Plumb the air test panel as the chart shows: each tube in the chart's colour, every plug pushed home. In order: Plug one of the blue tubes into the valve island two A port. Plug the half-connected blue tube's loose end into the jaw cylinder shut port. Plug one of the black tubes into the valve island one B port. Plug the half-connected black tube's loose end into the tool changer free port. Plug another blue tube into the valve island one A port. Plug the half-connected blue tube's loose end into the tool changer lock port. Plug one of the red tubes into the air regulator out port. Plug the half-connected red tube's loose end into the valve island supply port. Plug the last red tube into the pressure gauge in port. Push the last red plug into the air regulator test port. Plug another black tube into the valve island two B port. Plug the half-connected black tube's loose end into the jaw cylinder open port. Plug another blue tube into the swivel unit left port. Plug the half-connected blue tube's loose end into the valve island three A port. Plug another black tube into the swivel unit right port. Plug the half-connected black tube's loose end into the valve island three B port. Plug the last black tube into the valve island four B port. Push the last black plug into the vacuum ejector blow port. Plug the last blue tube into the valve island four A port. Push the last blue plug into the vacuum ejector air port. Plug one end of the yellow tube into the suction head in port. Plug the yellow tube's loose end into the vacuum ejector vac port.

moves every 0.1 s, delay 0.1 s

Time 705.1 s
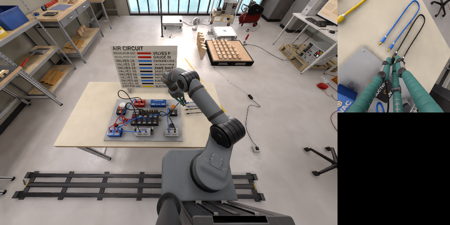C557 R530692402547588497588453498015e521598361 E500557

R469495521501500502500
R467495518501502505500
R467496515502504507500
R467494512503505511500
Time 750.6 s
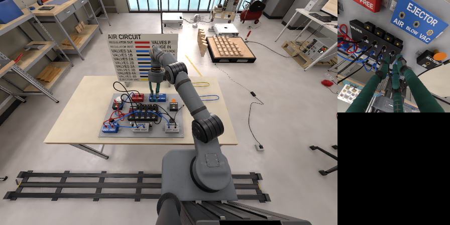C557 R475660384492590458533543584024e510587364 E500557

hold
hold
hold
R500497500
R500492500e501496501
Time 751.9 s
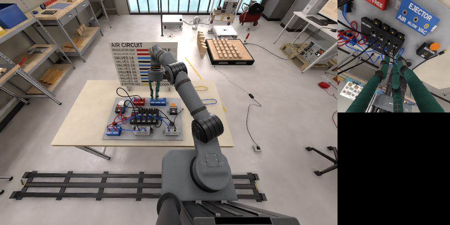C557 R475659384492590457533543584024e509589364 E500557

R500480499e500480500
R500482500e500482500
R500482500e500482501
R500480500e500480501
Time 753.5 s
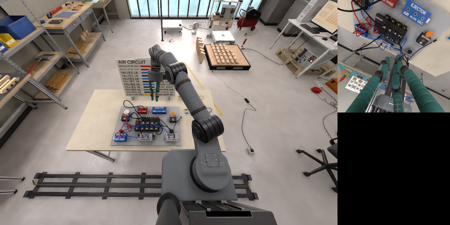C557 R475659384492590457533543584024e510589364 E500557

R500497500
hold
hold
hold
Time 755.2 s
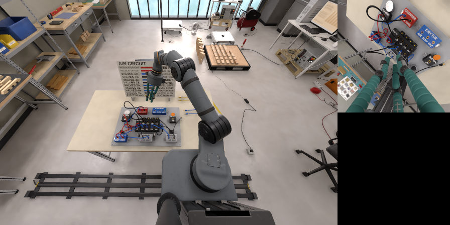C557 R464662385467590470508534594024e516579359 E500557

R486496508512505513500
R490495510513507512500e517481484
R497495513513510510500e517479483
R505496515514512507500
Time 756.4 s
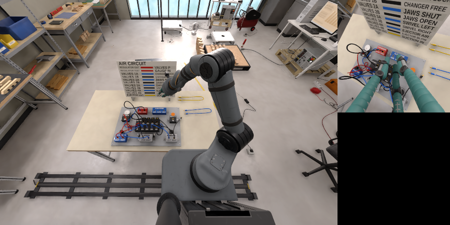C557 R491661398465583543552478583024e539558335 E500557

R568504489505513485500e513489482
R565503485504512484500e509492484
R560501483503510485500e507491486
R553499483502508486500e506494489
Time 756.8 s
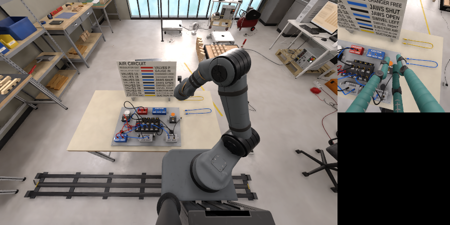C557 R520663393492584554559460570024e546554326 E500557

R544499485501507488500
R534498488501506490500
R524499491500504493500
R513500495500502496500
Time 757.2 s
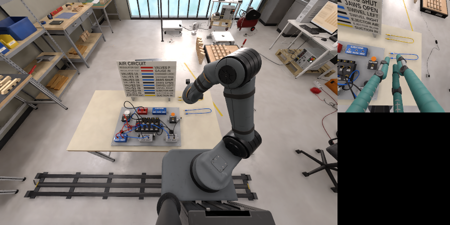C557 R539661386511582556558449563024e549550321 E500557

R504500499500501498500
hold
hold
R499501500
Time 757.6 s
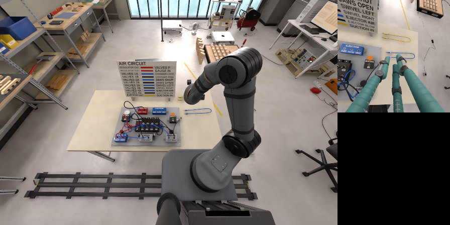C557 R540661386513582556558448562024e549550321 E500557

hold
R500503500
R500507500
R500514500
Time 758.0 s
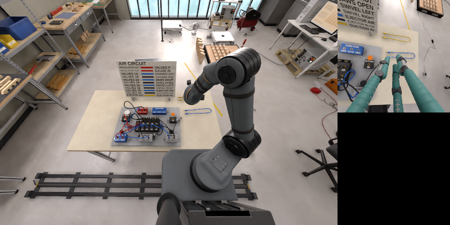C557 R540663386513582556558448562024e548551321 E500557

R500521500
R500527500
R500531500
R500533500
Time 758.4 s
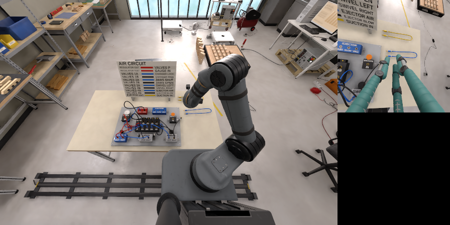C557 R540672386514582556558447562024e546557324 E500557

R500534499
R500534499
R500534500
R500533500
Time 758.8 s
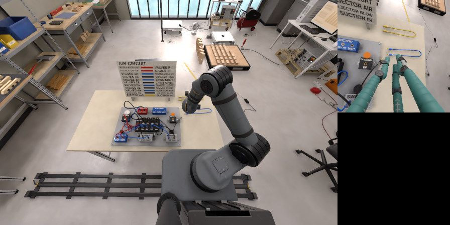C557 R540689386514582556558447562024e541573330 E500557

R500533500e497530504
R499533499
R500533499
R500534500
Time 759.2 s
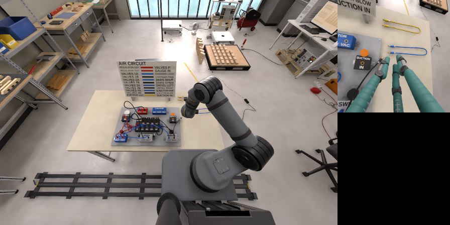C557 R540702385514582556558447562024e539583332 E500557

R500534500499499500500
R500533499
R500532500
R500529500
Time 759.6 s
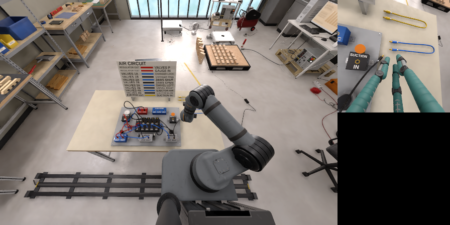C557 R540717385514582555557448563024e538597335 E500557

R500525500
R500518499
R500511499
hold
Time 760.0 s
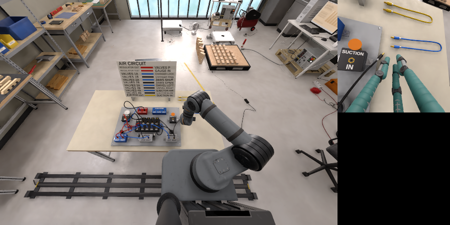C557 R540727385514582556557448563024e537608336 E500557

R500501500
hold
hold
R497501502500501500500
R494501504500502500500
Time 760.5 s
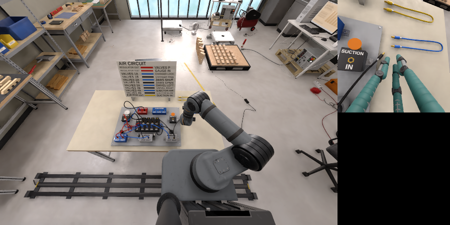C557 R540728386514582556558448563024e536609337 E500557

R489502507500503500500
R485504509500504500500
R485506509499504500500
R486508507499503500500
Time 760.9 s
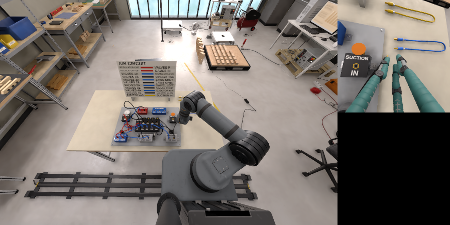C557 R535729389516582555561448560024e532610339 E500557

R491511503500502500500
R494513500
R496511499
R498507499
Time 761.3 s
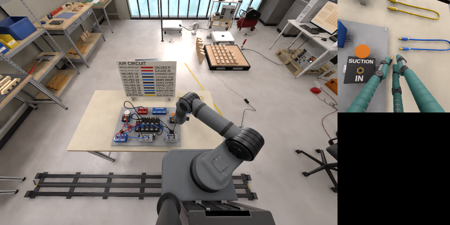C557 R531734390518582554562448559024e527615341 E500557

R499503499
hold
hold
hold
R500501500501500499500
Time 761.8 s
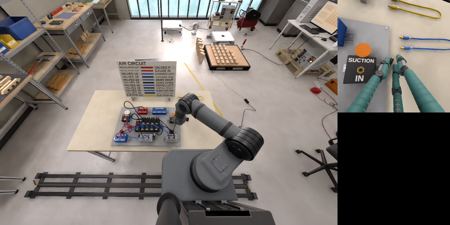C557 R531735390517582554562448559024e527617341 E500557

R499502499503500498500
R497503498505501498500
R497504497505501497500
R497505498504501498500
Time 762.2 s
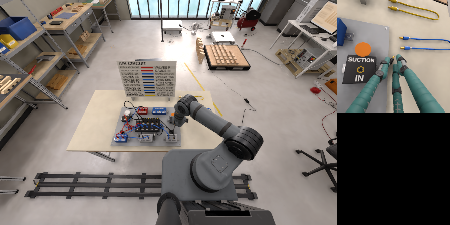C557 R530736389520579558561444556024e523621338 E500557

R498505499502500499500
R499504500501500499500
R499503499
hold
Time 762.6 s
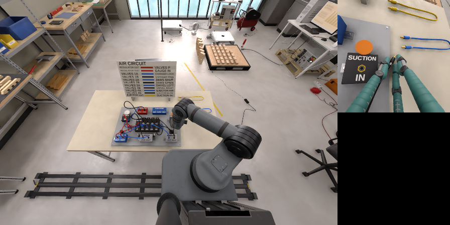C557 R529738389522577560560441554024e521623337 E500557

hold
R500501499499500500476
hold
hold
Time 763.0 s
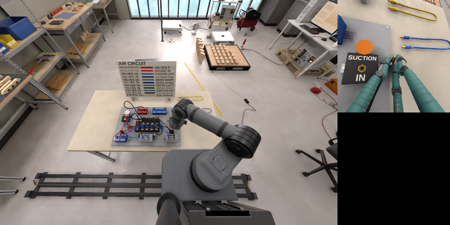C557 R529738389522577560560441553023e521623337 E500557

hold
hold
hold
hold
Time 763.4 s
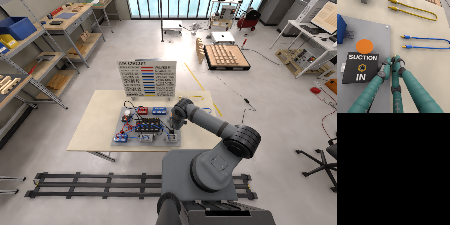C557 R529738388522577560560441554015e521623337 E500557

hold
hold
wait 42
R501497501
R502493501
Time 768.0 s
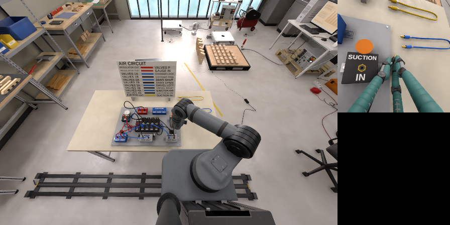C557 R529738388522577560560441554015e521623337 E500557

R502487501
R503481501
R502477501
R502478501
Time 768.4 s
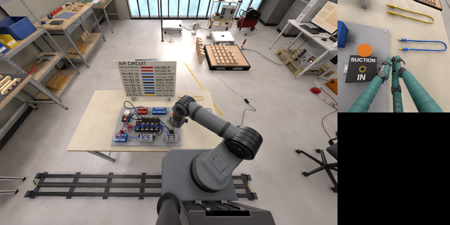C557 R531730389522577560561442554015e523615337 E500557

R501483501
R501489500
R500495500
R500498500
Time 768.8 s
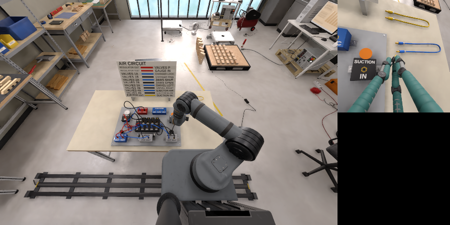C557 R531725389522577559560441554015e523610337 E500557

hold
hold
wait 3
R500496500
R500489500
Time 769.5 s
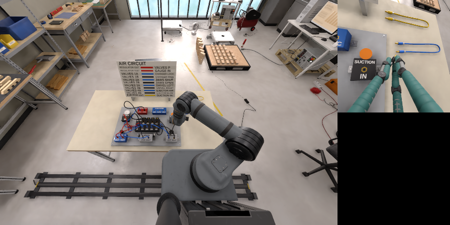C557 R531725389522577560560441554015e523610337 E500557

R500480500
R500472500
R500465500
R500460501
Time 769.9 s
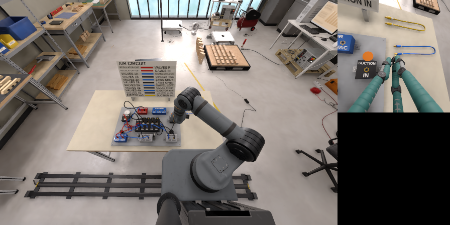C557 R531715389521577560560441554015e524602336 E500557

R500457501
R500458500
R497463501500501502500
R493469503500502504500
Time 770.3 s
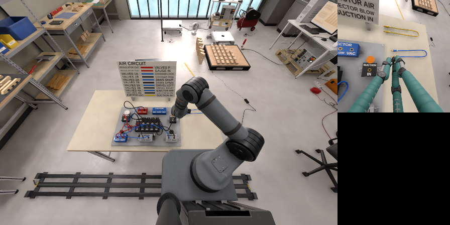C557 R530694389520578560562442554015e528581333 E500557

R487478506499504507500
R482487508499506511500
R477495509498507514500
R475498509498507516500
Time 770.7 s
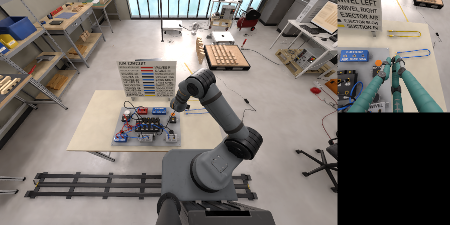C557 R524688391515581557572451550015e530575332 E500557

R474500509498507516500
R475501509498507517500
R475501510497507517500
R475500509496507516500
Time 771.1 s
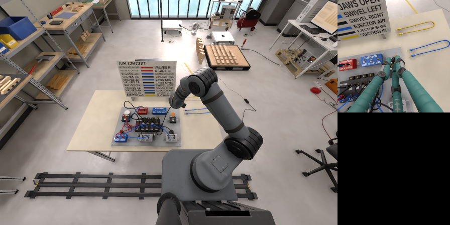C557 R513688395501585553586472542015e532575334 E500557

R476501508494507515500
R477501509492506514500
R479500509489505513500
R481500508488504511500
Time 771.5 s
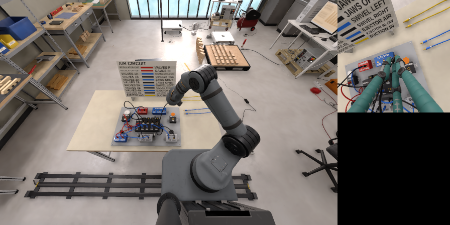C557 R503688399487589545594496535015e533575339 E500557

R483501507489503509500
R485501506491503508500
R488500505492503507500
R489499505492503507500
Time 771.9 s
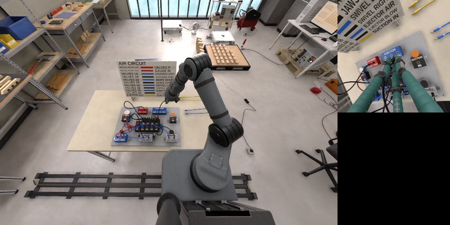C557 R496689402477592531595514529015e529571351 E500557

R489500505492503507500
R489501505492503506500
R487501505491503507500
R485500506488504509500
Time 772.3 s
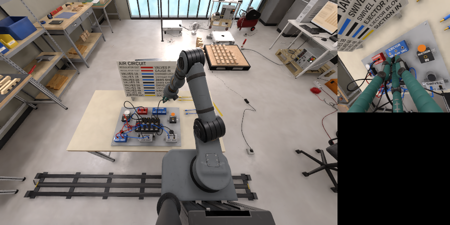C557 R489689404467592519593529522015e524570361 E500557

R485501507487504510500
R485503508487504510500
R485507507488503510500
R487514505491503508500
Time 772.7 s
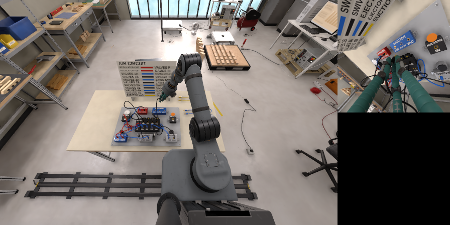C557 R483690406456590504589544511015e524577365 E500557

R491522504494503506500
R495530502497502504500
R498536502499501502500
R499538501
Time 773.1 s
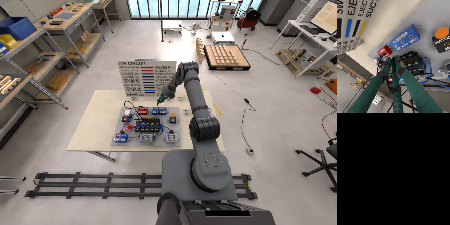C557 R480701408449586497586551504015e525591371 E500557

R500534500
R500528500
R500521500501500500500
R500513501
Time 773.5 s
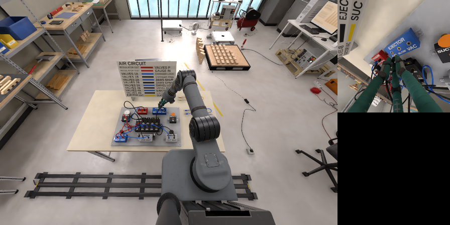C557 R479716408449586498586551504015e525606374 E500557

R501507501
R501503500
hold
hold
